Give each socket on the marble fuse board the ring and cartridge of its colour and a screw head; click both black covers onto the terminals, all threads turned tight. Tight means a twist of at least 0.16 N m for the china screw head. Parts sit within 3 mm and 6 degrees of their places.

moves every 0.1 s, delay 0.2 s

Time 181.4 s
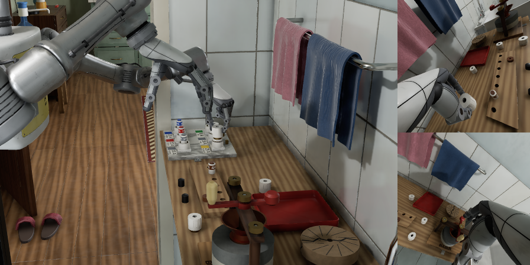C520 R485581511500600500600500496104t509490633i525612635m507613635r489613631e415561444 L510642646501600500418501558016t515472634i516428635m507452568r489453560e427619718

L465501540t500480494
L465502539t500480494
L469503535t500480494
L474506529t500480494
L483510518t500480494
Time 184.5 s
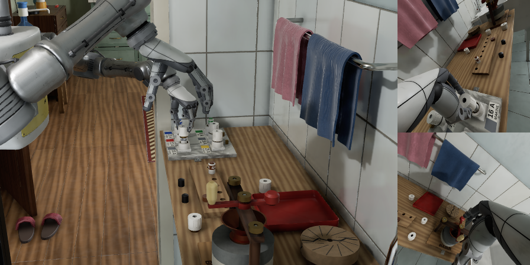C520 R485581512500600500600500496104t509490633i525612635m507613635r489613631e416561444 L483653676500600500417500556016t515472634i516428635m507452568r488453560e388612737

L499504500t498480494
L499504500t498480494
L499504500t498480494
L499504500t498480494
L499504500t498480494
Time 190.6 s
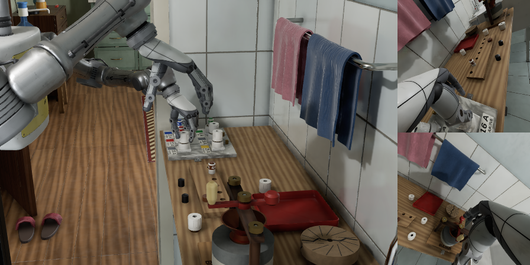C520 R485581511500600500600500496104t509490633i525612635m507613635r489613631e415561444 L482658667500600501417500556025t514479634i516421635m507454580r489456571e393619733

hold
L499499500
L504499505t500497500i500503500
L515499514t501495500i500505500
L514500519t501495500i500505500
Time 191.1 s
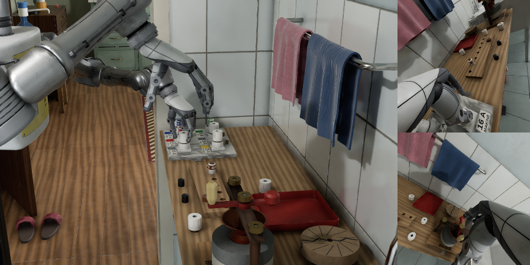C520 R485581511500600500600500496104t509490633i525612635m507613635r489613631e416561444 L481658667500600500417500556024t514478634i516421635m507454580r489456571e390618734

L503501522t500499500i500505500
L499502520i500505500
L499502511i500505500
Li500505500
Lt500494499i500504499
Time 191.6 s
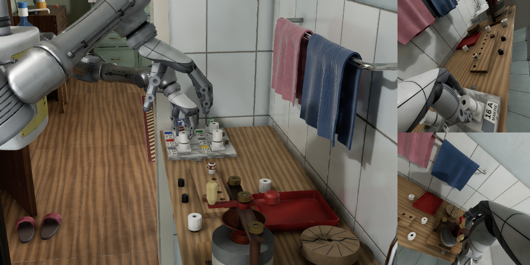C520 R485581511500600500600500496104t509490633i525612635m507613635r489613631e416561444 L484659676500600500417500556021t514478635i516428636m507454580r489456571e389614736

L497498499500513500500t501485497i502513496m500499498r500500498e505492502
L498500500500534500500t502476494i504522492m500500496r500500497
L499499500500537500500t502476493i505527490r500500497
L498498499499520500500t502478494m500500497r500500497
Lt501479494i504526491m500500497r500500497
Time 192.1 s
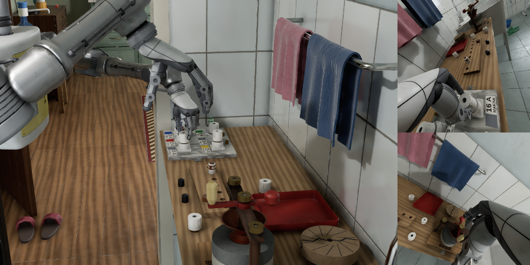C520 R485581512500600500600500496104t509490633i525612635m507613635r489613631e416561444 L484659676500600501438500579015t515472634i516429636m507453577r489456569e391609737

Lt501479494m500500497r500500497
Lt501479494m500500497r500500497
L497499499500511501500t501479494m500500497r500499497
L497499499501528501500t501479493i505526490m500500497r500499497
L497498498500530500500t501480494m500500497
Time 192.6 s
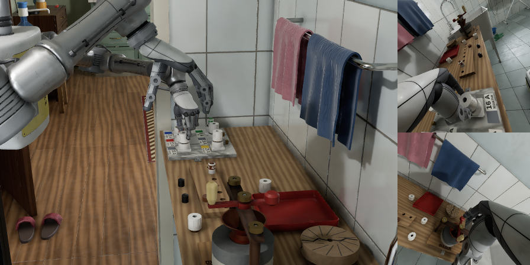C520 R485581512500600500600500496104t509490633i525612635m507613635r489613631e415561444 L484659676500600500448500585015t515472634i516429636m507453572r489456564e394606738

L496498498499518500500t501480494m500499497r500499498
L494498498500506501500t500481494
Lt500481494i505527490m500499499r500499499
Lt500481494i505526490
Lt500490497i502514496
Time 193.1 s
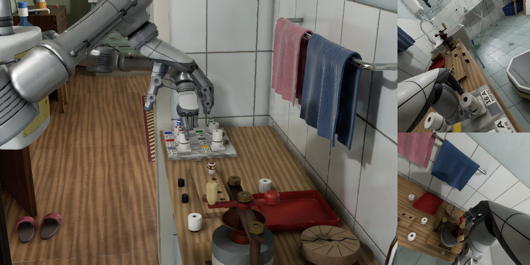C520 R485581512500600500600500496104t509490633i525612635m507613635r489613631e415560444 L484659676501600500476500597014t515471633i516429636m507452568r489454561e401606736

L495498499t500499500i499500500
Lt500499500i500499500
L496498499t500499500
Lt500500499i501500500
hold
Lt499504500i500496500m500501501r500501501
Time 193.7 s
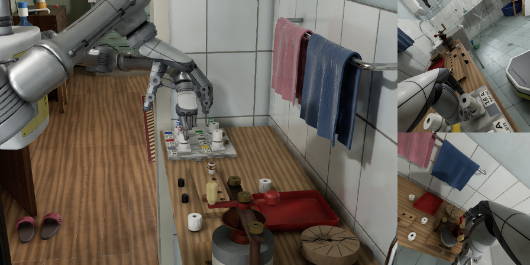C520 R485581512500600500600500496104t509490633i525612635m507613635r489613631e415560444 L483659676500600500477500597018t515474634i516426636m507452568r489454560e401605736

Lt499506500i500493499m500501506r500502505
Lt499506501i500494499m500502508r500501506
L499497500t500501501i500499500m500501508r500501506
L499490500t500502500i500498500m500500506r500501506
L500482499t500503500i500496500
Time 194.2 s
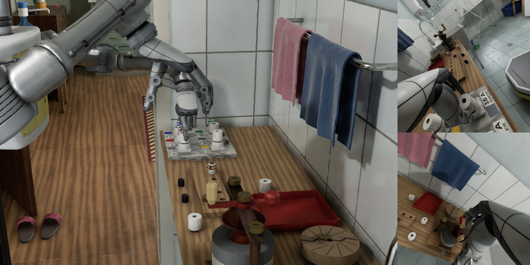C520 R485581512500600500600500496104t509490633i525612635m507613635r489613631e416561444 L483659676500600500477500597027t514480634i516420635m507453573r489456565e401606736

L502480495500499500500
L507484490500498500500i500498500m500499501r500500501
L516489480500496500500
L524493470500493500500
L529495464500491500500
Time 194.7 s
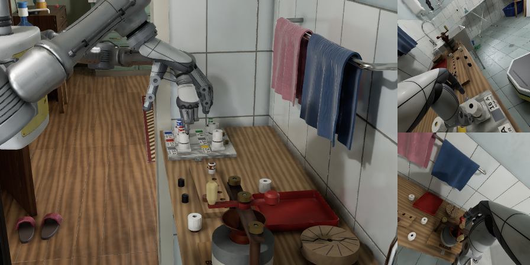C520 R485581512500600500600500496104t509490633i525612635m507613635r489613631e416561444 L485651673500600500476500597032t513483634i516416635m507453580r489457571e403603736

L530497461500490499500
L531498460500489499500
L531499461500488499500
L531499461500488499500
L531499460500487499500
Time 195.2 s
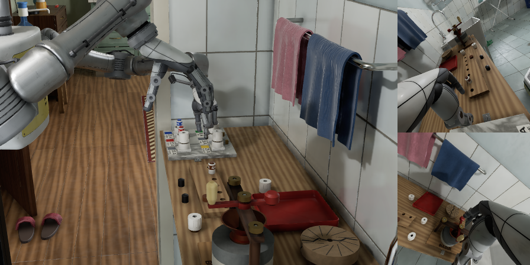C520 R485581512500600500600500496104t509490633i525612635m507613635r489613631e416561444 L501649654499600500460499592032t513483634i516416635m507453580r489457571e421611726

L532499460500487498500
L532499460500487498500
L531499460500487499500
L531500461500487499500
L531500461500487498500
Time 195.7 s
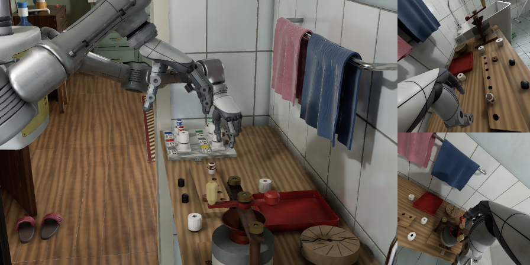C520 R485581511500600500600500496104t509490633i525612635m507613635r489613631e416561444 L519649633499600500439499580032t513483634i516416635m507453580r489457571e439617708

L532500461500488498500
L531502461500489499500
L530506463500489499500
L525514469500491499500
L519521476500493498500
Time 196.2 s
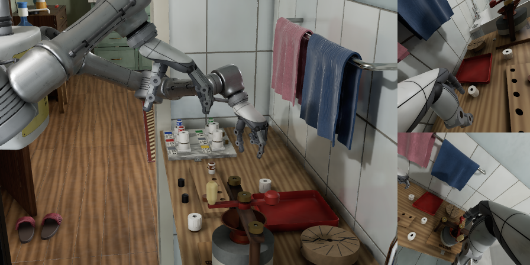C520 R485581511500600500600500496104t509490633i525612635m507613635r489613631e415560444 L537650611499600500423499564032t513483634i516416635m507453580r489457571e455620685

L511523486500494498500
L504522495500496499500
L500517501
L499510501499499499500
L499505501
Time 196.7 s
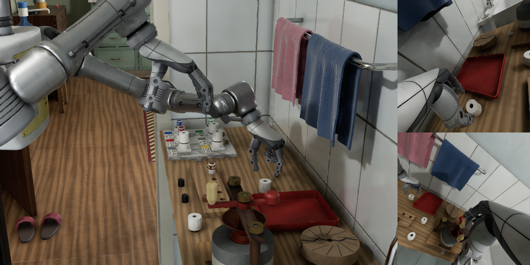C520 R485581511500600500600500496104t509490633i525612635m507613635r489613631e415560444 L546660599499600501415499553032t513483634i516416635m507453580r489457571e459623670

hold
hold
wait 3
L499499502
hold
L499499502
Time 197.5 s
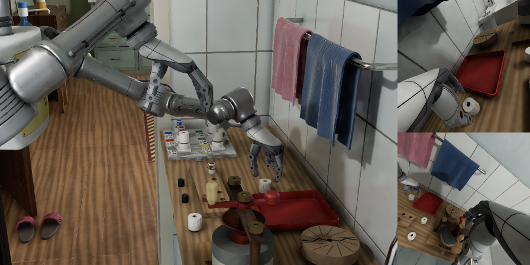C520 R485581511500600500600500496104t509490633i525612635m507613635r489613631e415560444 L546663599500600500415500553032t513483634i516416635m507453580r489457571e458625669

hold
hold
hold
L499504500t501496500i500503500
L499509500t501495500i500505500
L499511501t501495500i500505500
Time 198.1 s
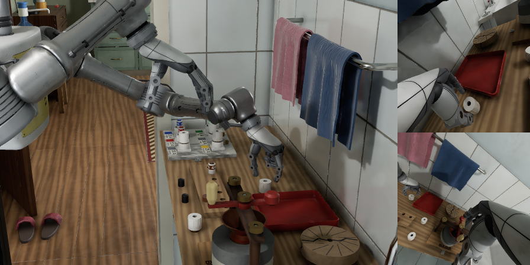C520 R485581511500600500600500496104t509490633i525612635m507613635r489613631e415560444 L546663600500600500415500553032t513483634i516416635m507453580r489457571e458625670

L499509501t501496500i500505500
L499506501i500505500
L499503501t501497500i500505500
L499501501t501497500i500505500
Lt501496500i500505500
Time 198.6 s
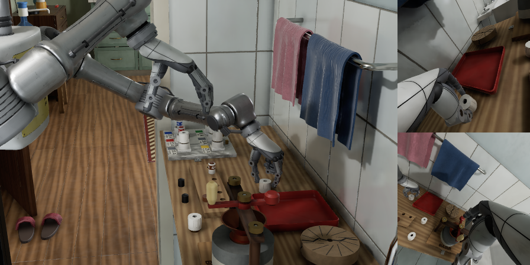C520 R485581511500600500600500496104t509490633i525612635m507613635r489613631e415560444 L546668600500600500415500553022t514477634i516423635m507453580r489457571e457627669

Lt500499500i500502500
Lt500494499i501506499m500500499r500500499
Lt501486497i502514496m500500496r500500497
Lt502480495i503519494
L499498501t501481495m500500497r500500497
L499490501t501480494i502519494m500500497r500500497
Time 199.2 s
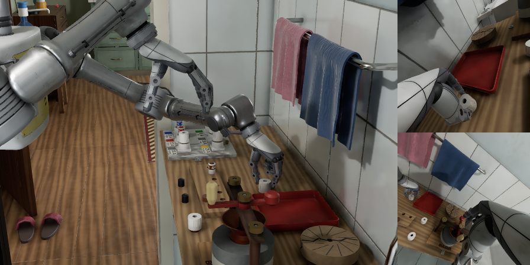C520 R485581511500600500600500496104t509490633i525612635m507613635r489613631e415560444 L546669600500600500415500553017t515474634i517428635m507453578r489457570e456627669

L499480501t502480495m500500497r500500497
L497468503t501480495m500500497r500500497
L495459505500499500500t502480495m500500497r500499497
L491456512500498500500t501480494m500500497r500499497
L487458519500498500500t501480494m500500497r500499497
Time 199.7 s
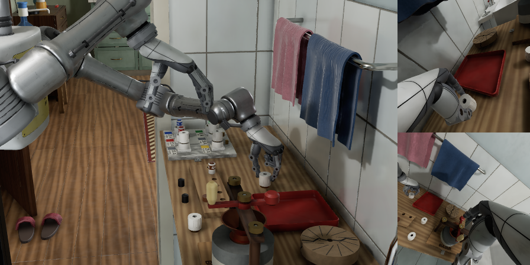C520 R485581511500600500600500496104t509490633i525612635m507613635r489613631e415560444 L546661600500600500415500553016t515473634i516429635m507452573r489457565e458624670

L481468528500498501500t501480495m500500497r500499498
L475479536500497501500t501480495m500499498r500499499
L472490541500497501500t501480495r500498499
L471497543500497501500t501480495
L470500544500497501500t501480494
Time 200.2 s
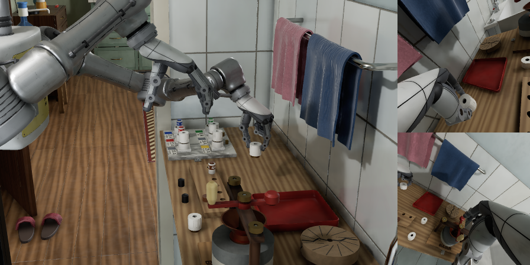C520 R485581511500600500600500496104t509490633i525612635m507613635r489613631e415561444 L538642612501600500413501549016t515473634i516429635m507452568r489455561e455620683

L469500544500497501500t501480494
L470500543500497501500t501480494
L470500544500497501500t501480495
L470500544500497501500t501480495
L470500544500497501500t501480495
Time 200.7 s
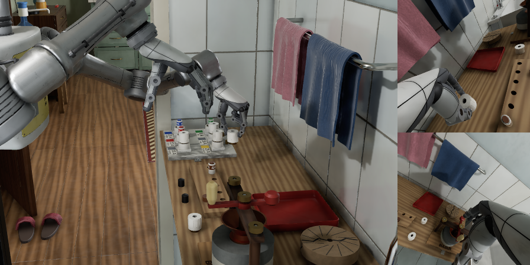C520 R485581511500600500600500496104t509490633i525612635m507613635r489613631e415561444 L520641637501600500410501543016t515473634i516429635m507451568r489453560e436622708

L470500543500497501500t501480495
L469500543501497501500t501480494
L470500544501497501500t501480494
L470500544500497501500t500480494
L470500543500497501500t500480495
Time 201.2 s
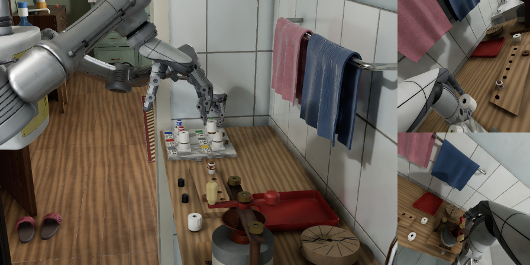C520 R485581511500600500600500496104t509490633i525612635m507613635r489613631e415561444 L506641658501600500408501538017t515473634i516429635m507451568r489453560e418620723

L470500543500497500500t500480495
L470500542500497500500t500480495
L471501541t500480495
L475503536501498501500t500480494
L479506529t500480494
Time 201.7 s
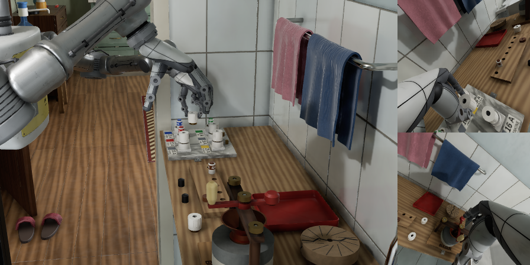C520 R485581512500600500600500496104t509490633i525612635m507613635r489613631e415561444 L490641682501600499406501533017t515473634i516429635m507451568r489453560e392610737

L486510519t500480494
L493512509500499500500t500480495
L497511503t500480495
L498509500t500480495
L499505499t500480494
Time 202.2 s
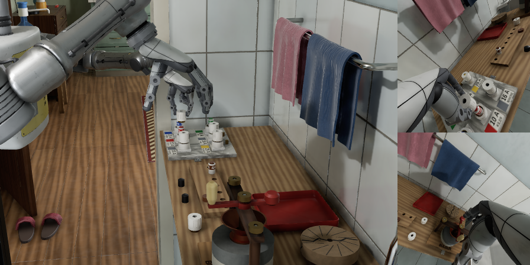C520 R485581512500600500600500496104t509490633i525612635m507613635r489613631e416561444 L481646696501600500405501531017t515473634i516429635m507451568r489453560e376607740

Lt500480494
Lt500480494
Lt500480495
Lt500480495
Lt500480495
Lt500480494
